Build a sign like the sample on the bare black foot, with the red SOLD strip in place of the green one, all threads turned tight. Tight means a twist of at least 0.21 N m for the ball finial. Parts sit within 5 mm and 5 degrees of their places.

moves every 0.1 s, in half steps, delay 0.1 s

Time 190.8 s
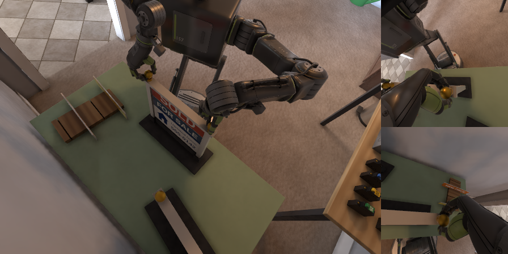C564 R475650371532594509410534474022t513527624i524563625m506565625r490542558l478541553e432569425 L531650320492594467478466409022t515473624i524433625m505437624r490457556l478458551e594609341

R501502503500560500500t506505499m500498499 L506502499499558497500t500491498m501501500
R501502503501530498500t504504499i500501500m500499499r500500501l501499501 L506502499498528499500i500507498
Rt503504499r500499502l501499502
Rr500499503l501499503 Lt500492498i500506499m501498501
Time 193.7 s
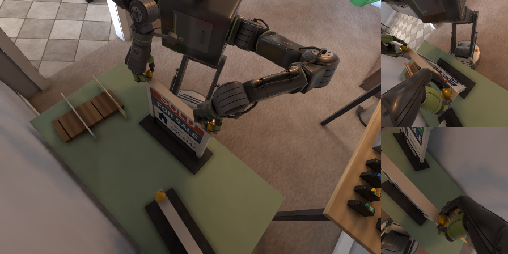C564 R475649371517594530453534419022t516527624i524563625m506566625r490540565l479539559e419578425 L532650321517594470547466418023t515474625i524437626m506435625r490460565l478461559e598602346

R499504504500502500500t503533486i497484494m499482492r500500497l501501498 L502504501500502500500t504466486r500500497l501499497
R499504504500510500500r500500497l500500498 L502506501500510500500r500500497
R498506506501520498500r500500497l500500498 L501506503499520497500t504468487r500500497l500500498
R497506505501532498500t504531487i498485495r500500497l500500498 L501506503499530497500t504469488i498515494m501515493r500500497l500500498e487492498
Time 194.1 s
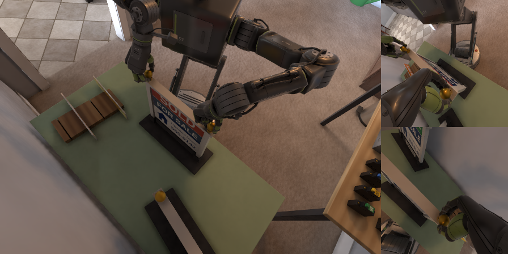C564 R475649371518594529451534420021t515529624i524563625m506566625r490540561l479540555e420577425 L532650320515594470545467417021t515472624i523437625m505435625r490460561l479460556e598602345

R497506505501540498500 L502506501498538499500t502471489i499515495m501514494l500500498
R497506505500542500500t505531488i498486495m500483493r499501498l500501498e524480504 L502506501498542499500t500472489r500499497l500499498
R497504505502542501500 L502506501498544499500t498473490i498515495m500513495l500499498
R498504506503542499500t506529489i497488496l500501498 L504506501498544499500t497473490i497514495m500512495
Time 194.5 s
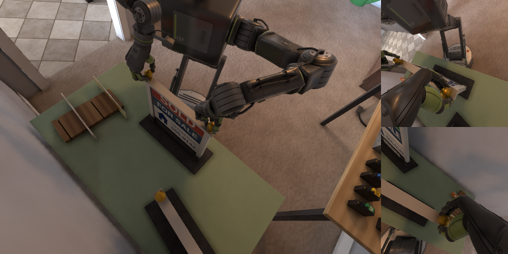C564 R475649371525594523432534435021t513528624i525561625m507566625r490540558l479540553e424574425 L532650320507594467522467408021t519472624i525437625m506436625r491460558l479460553e596602345

R497506505501544498500t507528489i497489496m498484493r500501499 L504506501499542497500t496474491i497514496r499499499l500499499
R497506505500544500500t508527490l500501499 L502506501499542497500t495474491l500499499
R498504506500542500500m498484494r500502499 L503506499499544497500t494474491r499499499e489496498
R497504508501544498500t509527490 L503506499498544499500t493475491m500511495r500498499
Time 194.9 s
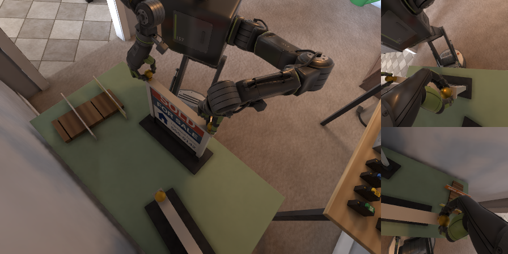C564 R475649371531594514415534459021t511528624i524561625m507566625r490541557l478541551e428572424 L532650321497594467494467406021t520472624i524436626m505437625r490459557l478458551e594603344

R497504508503544499500e523486501 L503506499497544498500
R498504506503544499500e524486499 L503506499497544498500
R498504506501542498500 L503506499498542499500t491476491i499512496m501509496
R498504506501534498500t513527490 L501506498498534499500
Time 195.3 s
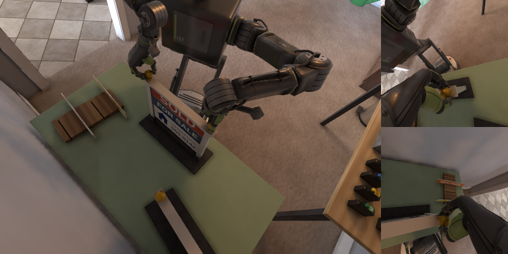C564 R475649371533594504407534486021t510528623i524561625m506566625r490543556l478542551e433569424 L532650321487594469465467412020t521472624i523437626m505437625r490457556l478458551e593603343

R498504506501524498500 L500506500497524498500t488476491
hold
Rt515527490i497490496 Lt487476491
R500504507503504499500
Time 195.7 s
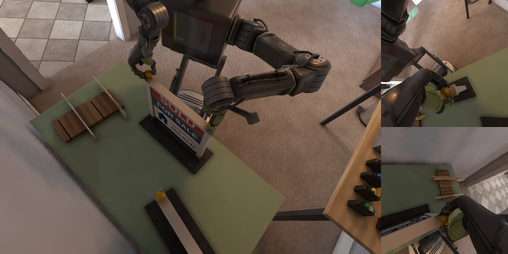C564 R475649371534594498406534501021t509528623i524561625m506566625r490543556l478542551e435568424 L532650321482594472452467419019t521472624i525437626m504438624r490457556l478458551e592604343

Rt516527490
hold
Rt512518495i498493498m499489496 Lt495485496i498508498m501506498
Rt503504499i500498499m500497499 Lt500496499i500502499m500501499
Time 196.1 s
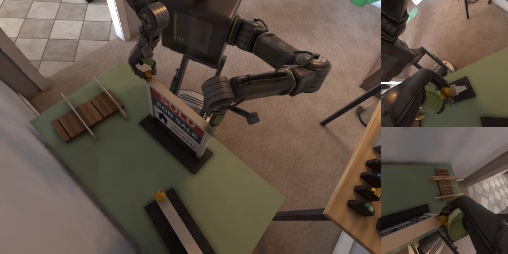C564 R475649371533594499406533502021t509528623i524561625m506566625r490543556l478542551e435568424 L532650321482594472452467419020t519472624i525437626m505438624r490457556l478458551e592604343

Rt500499500i500501500m500502500 L499504497497504501500t504501500i500499500m500498500
R499504504t500497500i500503500m500504500 Lt503503500i500497500m500496500
Rt500494500i500507500m500507500r500500501l500500501 L500504500t502506500i500492500m500493501r500501501l500500501
Rt503488500i500514500m500509500r500499502l500498504 Lt498512500i500485500m501485501r500502504l501502503
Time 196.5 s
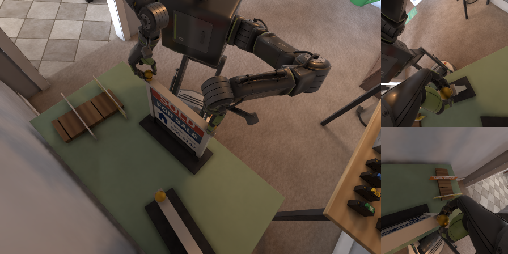C564 R475650372534594499406534503025t510526624i524564625m506568625r490543556l478542551e435568424 L532650320482594472450467420024t520474625i525435626m504436624r490457556l478458551e592604343

Rt504491500i500515499r500498506l500499503 Lt496508500i499486499m501488501r500501503l500501503
Rt504496501i499508500r500499504l501498505 Li499494500m501494501r500501506l501502505
Ri499501500l500500503 Lt497500500i499501500m501500500l500501503
R499502502r500500502l500500503 Ll500500503
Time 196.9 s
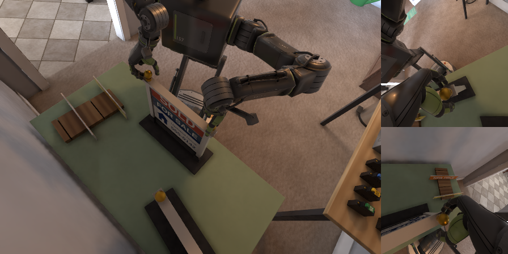C564 R475650372534594499406534503047t513516624i524579625m506577625r490541561l478540555e435568424 L532651320482594472450466420047t517484625i524420625m505422625r490459560l478460555e592604343

Rt501501500l500500502 Lr500500502l500500502
R499498502i500499500r500500502 L499498502r500500502
R499494502r500500502l501500501 L501494503r500500502l501500501
R501494503r500500502l501500501 L499492504l501500501
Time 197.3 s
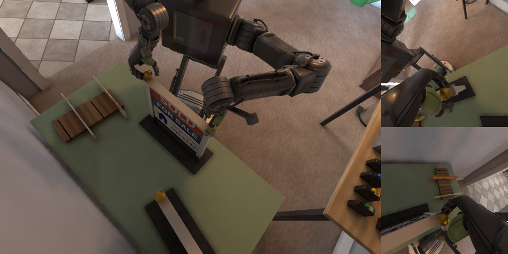C564 R475649371534594499406534503045t514517624i523577625m506577625r490541563l478540558e435568424 L532650320482594472450466420045t515483625i524423626m506423625r490459564l478460558e592604343

R499496504r500500502 L499494504r500501501
Rl500499501 L499498502
R499500502r500499501 L499500502
Ll500500501
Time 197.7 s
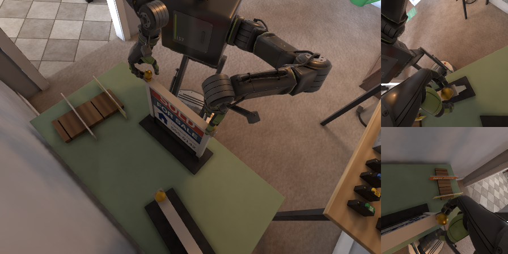C564 R475648372534594499406534503045t515517624i523577625m506577625r490541565l479539559e435568424 L532649320482594472450466420045t515483625i524423626m506423625r490460566l479461559e592603343

hold
Rt500491500i500508500m500508500 Lt500508500i500492500m500492500
R499498504t500487500i500512500m500513500 L499498502t500512500i500488500m500487500
R498492503m500511500 L499492502
R499484502 L501480503
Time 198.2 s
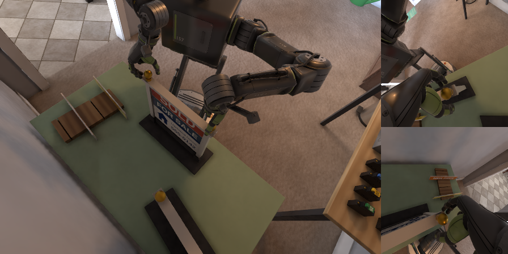C564 R475648372534594499406534503059t515510624i523584625m506584625r490540566l478539560e435568424 L532649320482594472450466420059t515490625i524416626m506416625r490460566l479461560e592603343

R498476503498498499500i500502500e487504508 L501472506498498499500e496476509
R491468506500494500500e473510511 L507464512497494501500e505464518
R478464512500488500500 L517462521493486503500e523464527
R459466518500476500500 L533468537489474505500e550474533
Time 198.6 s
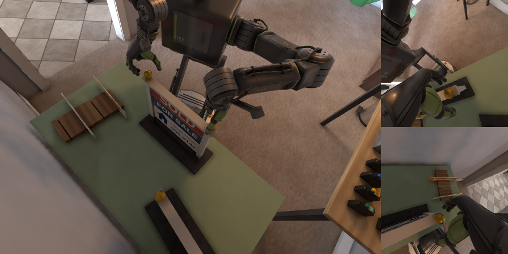C564 R474642372534594500406534502070t515504624i524589625m506589625r490540566l478539560e432568426 L532643321482594470452465420069t515495625i524411626m506411625r490460566l479461560e592599345

R443472525500464500500 L547474548484462509500e573488539
R429480532500454500500 L558482560482454512500e589502547
R417488534500448500500 L563490564480450513500e592512554
R412492535500446500500 L565492565481448511500e589520557
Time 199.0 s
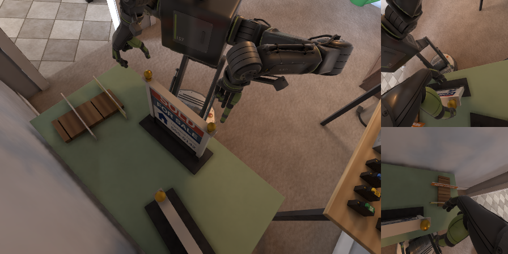C564 R463636377533594508409534478070t515504624i524589625m506589625r490540566l478539560e420573436 L542636330486589456476454415069t515495625i524411626m506411625r490460566l479461560e607596353

R415492535500448500500 L562492562482450512500e579526555
R427492531499454502500 L555494555483456511500
R441494523499462502500 L547496545487464508500
R460498517502474501500 L532498531491474506500
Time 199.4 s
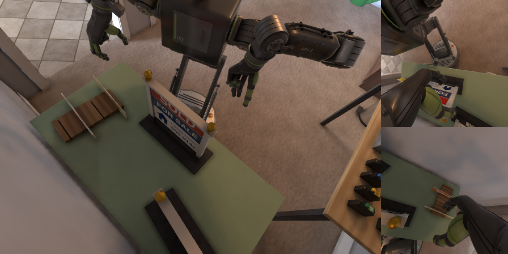C564 R444633384529594519423534446070t515504624i524589625m506589625r490540566l478539560e404586451 L556634342497580440511441420069t515495625i524411626m506411625r490460566l479461560e625602365

R477500509502484501500 L518498517495484504500
R491502503 L508500506
L502502501
hold
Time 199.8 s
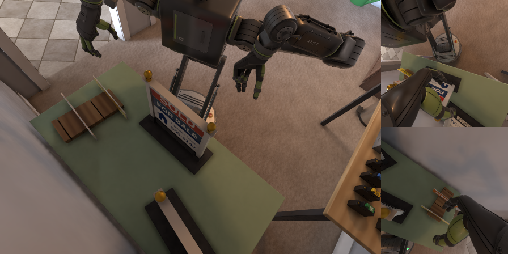C564 R438633387525594523431534436070t515504624i524589625m506589625r490540566l478539560e401592455 L561633347503577437524438425069t515495625i524411626m506411625r490460566l479461560e630606369

hold
hold
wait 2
R501502498
hold
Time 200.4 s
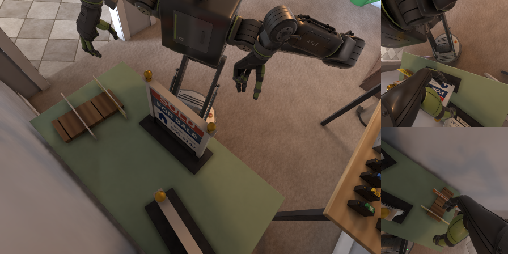C564 R438633387525594523431534436070t515504624i524589625m506589625r490540566l478539560e401592455 L561633346503577437523438425069t515495625i524411626m506411625r490460566l479461560e630606369

hold
hold
hold
hold
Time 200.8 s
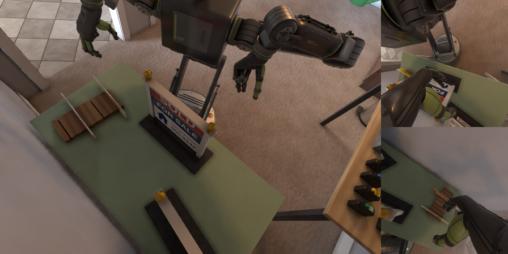C564 R438633386525594523431534436070t515504624i524589625m506589625r490540566l478539560e401591455 L561633346503577437523438425069t515495625i524411626m506411625r490460566l479461560e630606369

hold
hold
hold
hold
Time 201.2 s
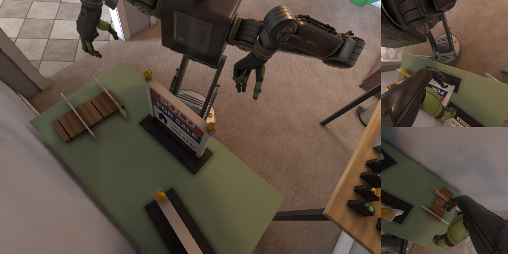C564 R438633386525594523431534436070t515504624i524589625m506589625r490540566l478539560e401591455 L561633346503577437523438425069t515495625i524411626m506411625r490460566l479461560e630606369

done
